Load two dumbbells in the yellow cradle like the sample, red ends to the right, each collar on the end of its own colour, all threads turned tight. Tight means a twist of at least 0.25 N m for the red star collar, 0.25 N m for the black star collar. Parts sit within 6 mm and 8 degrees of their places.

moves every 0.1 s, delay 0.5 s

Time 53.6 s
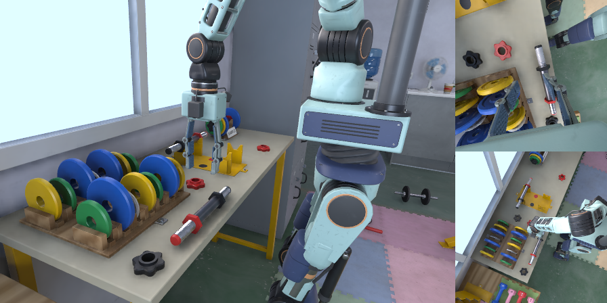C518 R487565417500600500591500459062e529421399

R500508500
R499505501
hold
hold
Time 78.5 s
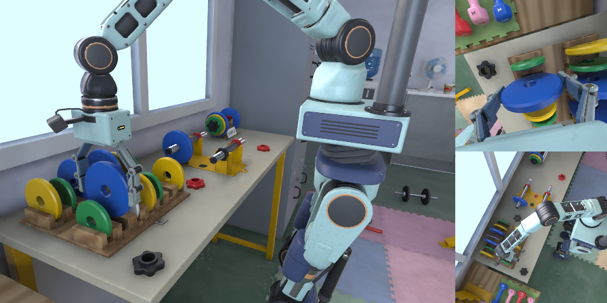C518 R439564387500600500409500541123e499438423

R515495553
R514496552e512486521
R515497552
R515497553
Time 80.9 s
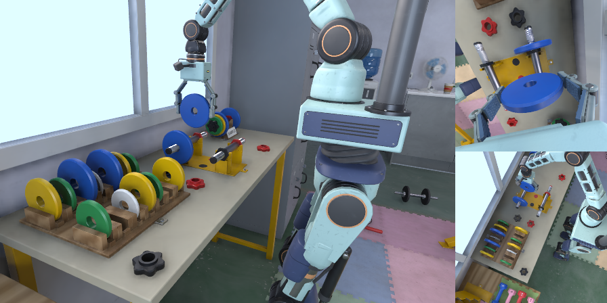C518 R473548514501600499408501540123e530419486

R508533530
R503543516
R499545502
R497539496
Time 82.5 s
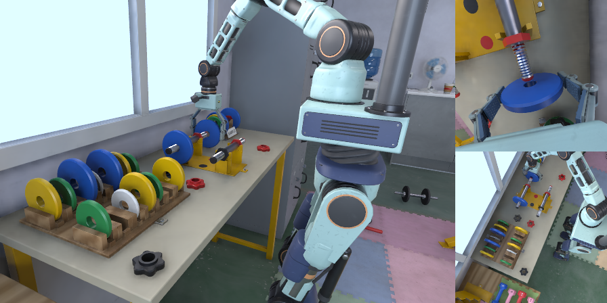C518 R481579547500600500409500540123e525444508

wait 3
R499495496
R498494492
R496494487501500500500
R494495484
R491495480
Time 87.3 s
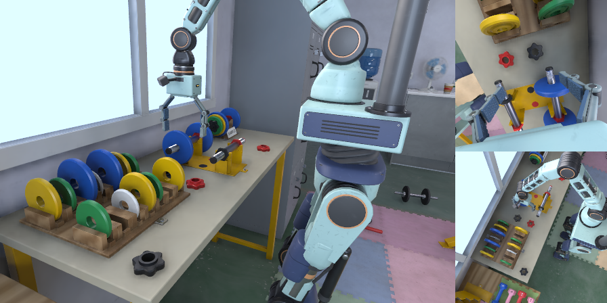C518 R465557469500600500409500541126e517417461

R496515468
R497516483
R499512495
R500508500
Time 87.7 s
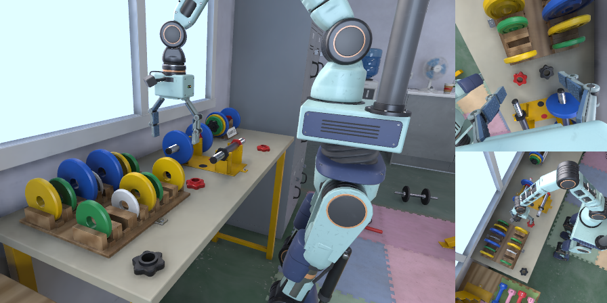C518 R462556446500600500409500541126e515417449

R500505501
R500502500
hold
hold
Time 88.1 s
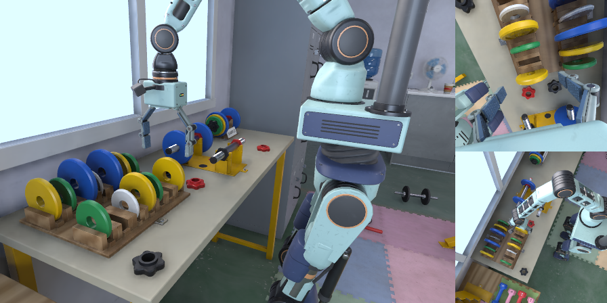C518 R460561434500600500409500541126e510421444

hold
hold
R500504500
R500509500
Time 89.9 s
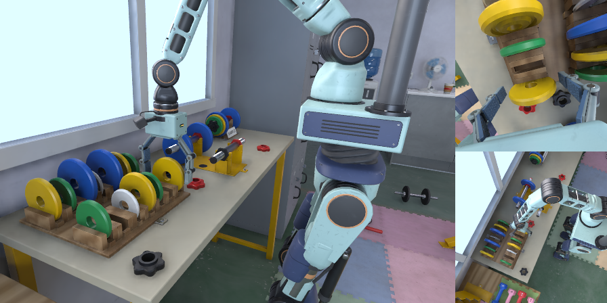C518 R460579434500600500408500540126e500432443

hold
hold
hold
R500494500
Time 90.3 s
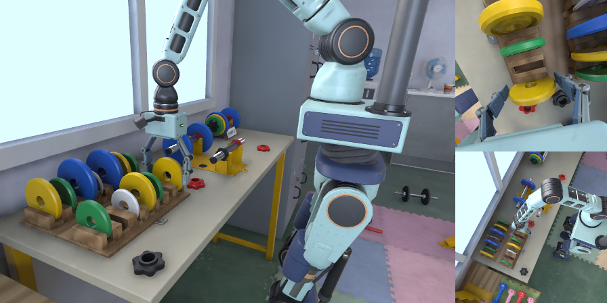C518 R460579434500600500408500540104e500432443

R500487500
R499473500
R498464504
R494466518
R491479533
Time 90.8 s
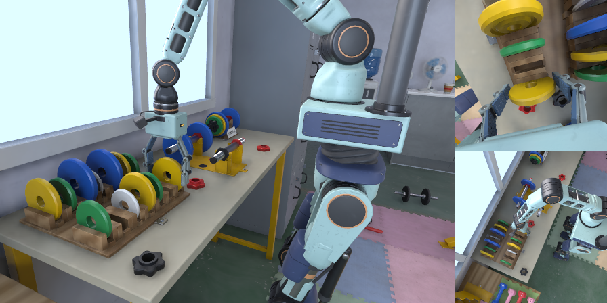C518 R460579434500600500408500540104e500432443

R488496543
R488510546
R488516547
R488516546
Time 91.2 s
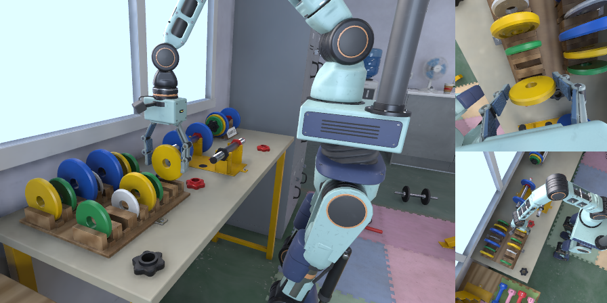C518 R459567437500600500408500540104e507424446

R489513542
R491511536
R494507524
R497503513
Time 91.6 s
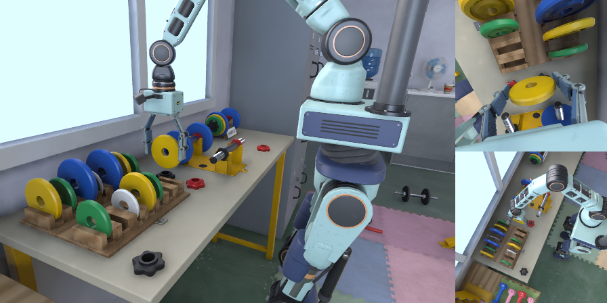C518 R454570456500600499408500540104e505428459

R498499506
R499498503
hold
hold
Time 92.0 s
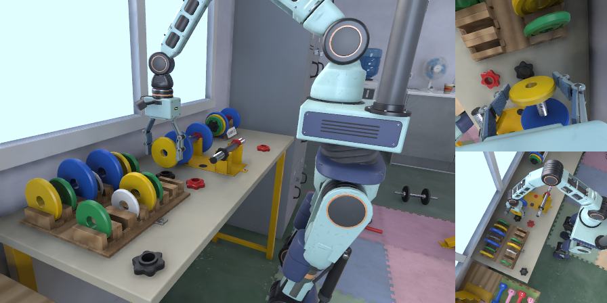C518 R450576472500600499408500540104e502435468

hold
hold
hold
R502497504500501500500
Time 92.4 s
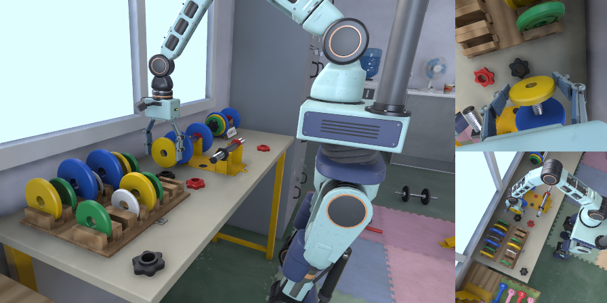C518 R449576474500600500408500540104e502436469

R505497509
R507497514
R508497517
R510497522
R511498524
R509498520
R506498512
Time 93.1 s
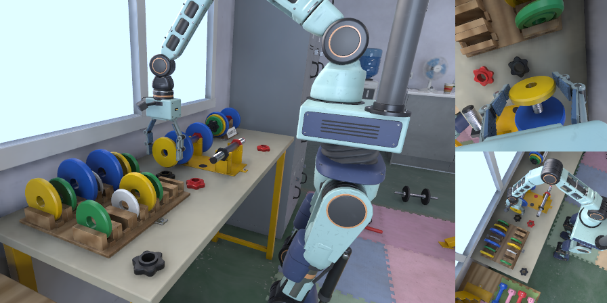C518 R451576476500600500409500541104e503436471

R503498505500500500500
R501499502500500500514
hold
hold
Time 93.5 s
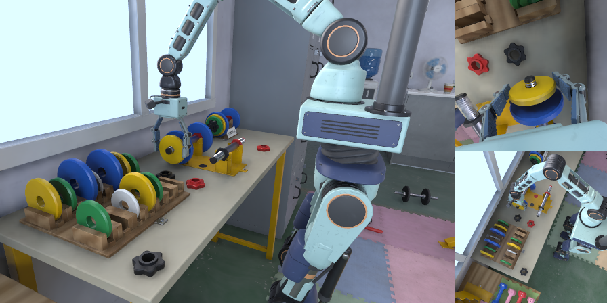C518 R455576486500600500409500541104e506435477

hold
hold
hold
R500494499
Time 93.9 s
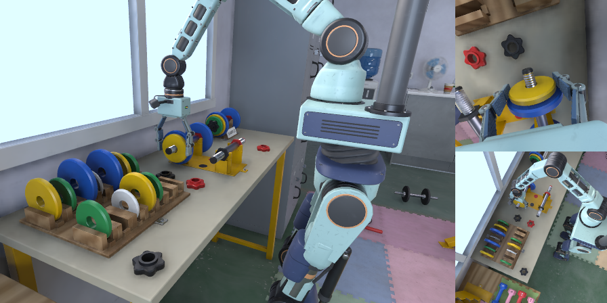C518 R456576488500600500408500540106e506435478

R499485498e505490494
R498471496e511482491
R497462493500500500503e515477490
R488464482500500501500e510480484
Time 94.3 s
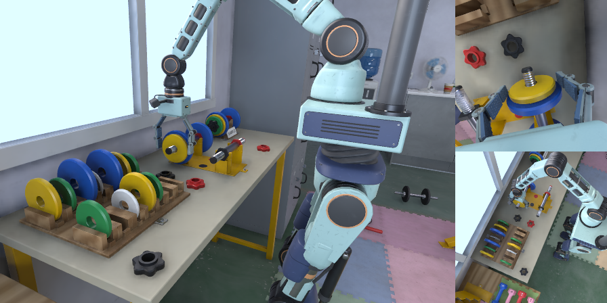C518 R456576488499600500409500541118e506435478

R478473468
R471485458501500501500
R469493455502500502500
R469498455502500502500
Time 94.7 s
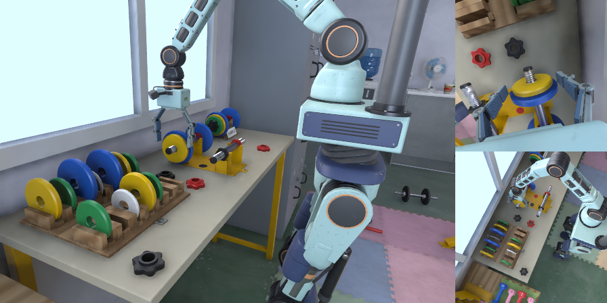C518 R455565486499600500409499541119e511428475

R468498454501500503500
R468497453501500503500
R469498455501500502500
R472506461501500502500
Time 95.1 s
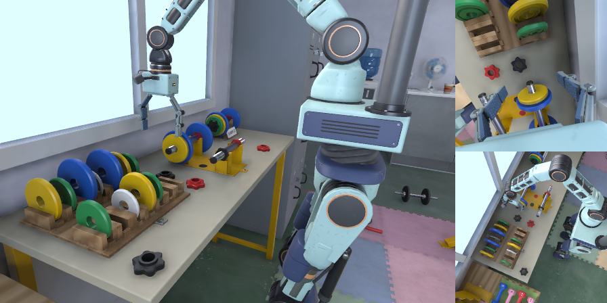C518 R444557470497600501409497541121e508426464

R479515470501500502500
R488516484
R496512495
R499508500
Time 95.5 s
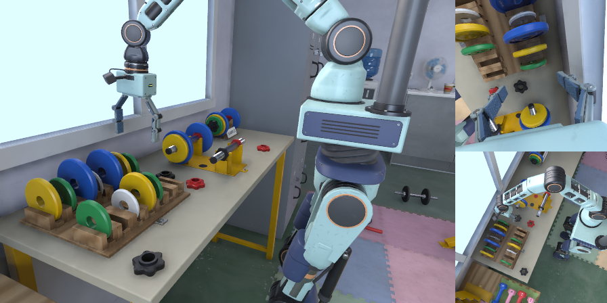C518 R430556450494600503409493541121e502431452

R500505501
R500502500
hold
R500500500
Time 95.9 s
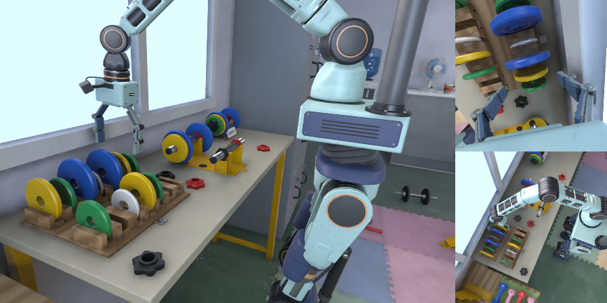C518 R424562442493600504409492541121e497437447

hold
hold
R500504500
R499509500
R498517500
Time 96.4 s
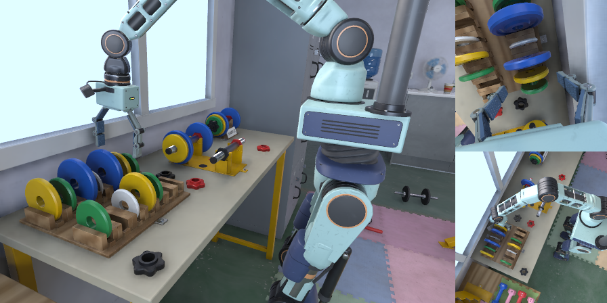C518 R424563442492600504409491541121e496438447

R497524501
R498528501499500501500
R498526501
R499519501
R499511500
R500506500
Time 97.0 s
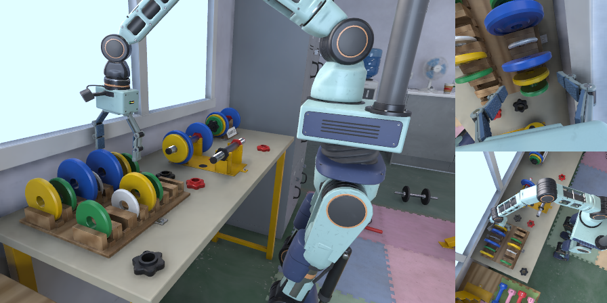C518 R423568442492600504409491541121e494442447

hold
hold
R500500500500500500470
hold
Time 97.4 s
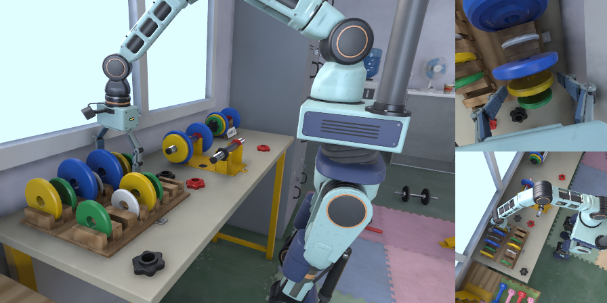C518 R423578442492600503409491541121e491448448

hold
hold
hold
hold
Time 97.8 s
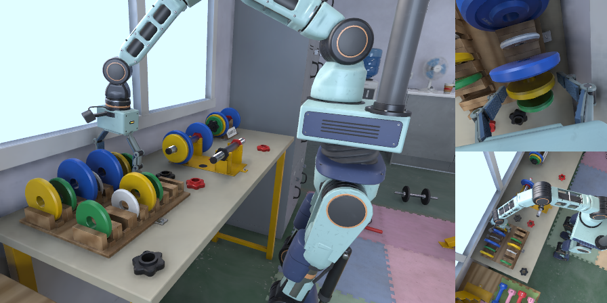C518 R422579442491600503409491541121e491448448

hold
hold
R501493500
R501484500
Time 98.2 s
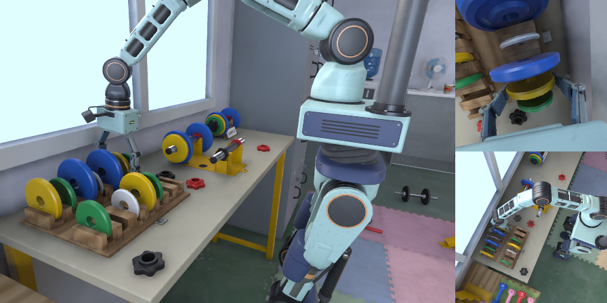C518 R422579442491600503409491541104e491448448

R500467499
R500453500
R502444503
R505443508
R511448520500500499500
R518458531
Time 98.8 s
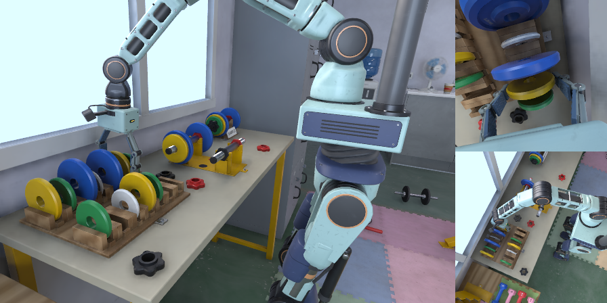C518 R423575442492600503409491541103e493444448

R523473541499500499500
R526486547
R527495550500500499500
R527497550500500498500
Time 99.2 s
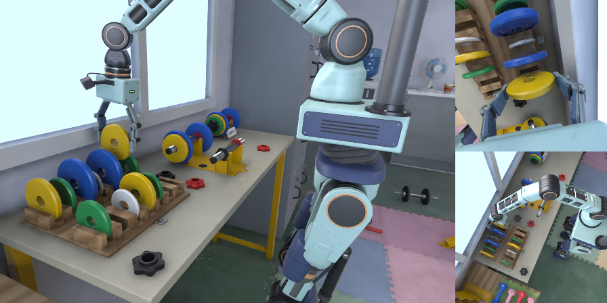C518 R424553445491600503409491540103e502430451

R527498549
R527499549
R527499549500500499500
R527499549499500498500
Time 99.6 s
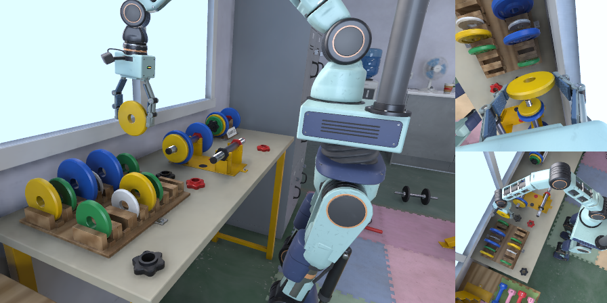C518 R435544463493600502409492540103e512422461

R527499550e512499520
R528499550
R527498548500500499500
R528499549
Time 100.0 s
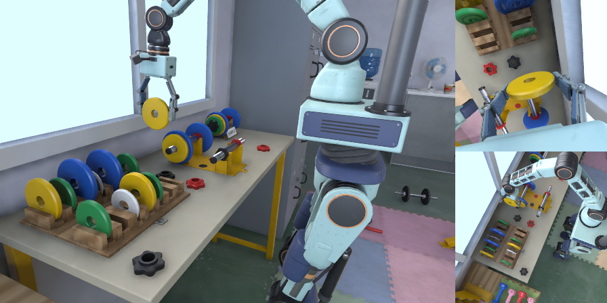C518 R446544484494600502409494540103e518419471

R527500549500500499500
R527499549500501499500
R527499549500501499500
R527501548500500499500
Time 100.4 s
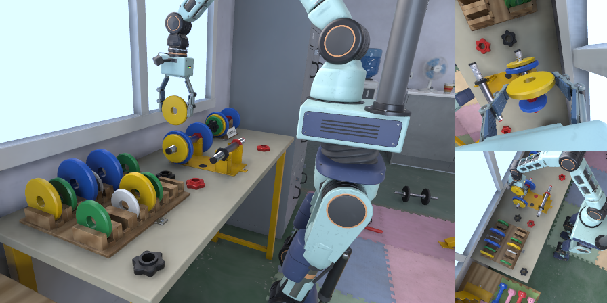C518 R458545506496600501409496540103e524419480

R526509547500500499500
R523519542500500499500
R518534530
R510545517
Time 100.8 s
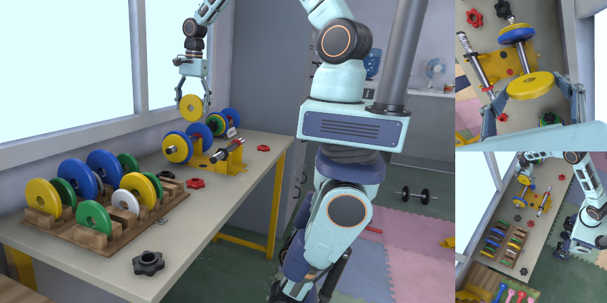C518 R470545527498600500409498541103e530422490

R503548504
R499543496
R498529494
R498515495500500500500
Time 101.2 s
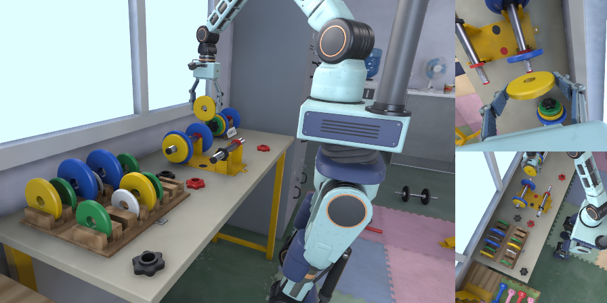C518 R481552547500600500409500541103e532430501

R499505498
R500502498
hold
hold
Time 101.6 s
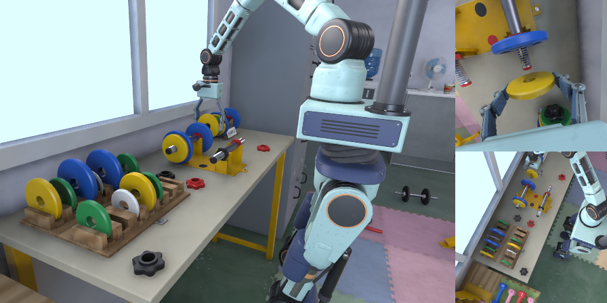C518 R482573548500600500409500541103e527441507

hold
R500498500
hold
hold
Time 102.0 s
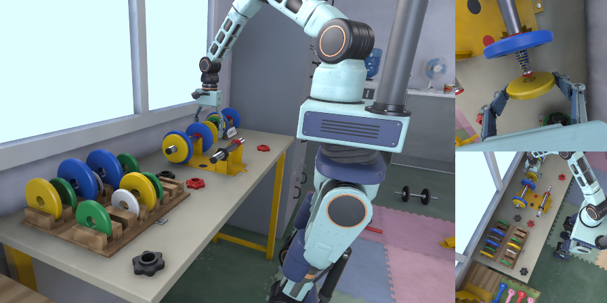C518 R482576548500600500409500541103e526442507

hold
hold
hold
R500496500
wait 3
R499497495499500500500
R497497490
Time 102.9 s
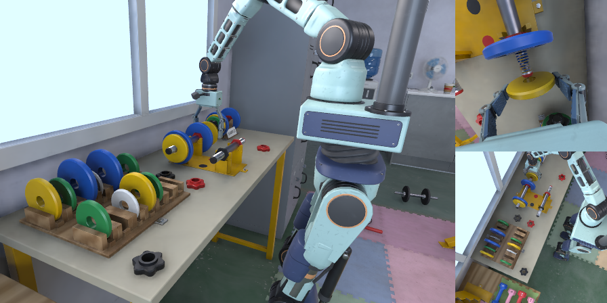C518 R482576548500600500409500541103e526442507

R495497486
R493497482
R490498476
R489498475
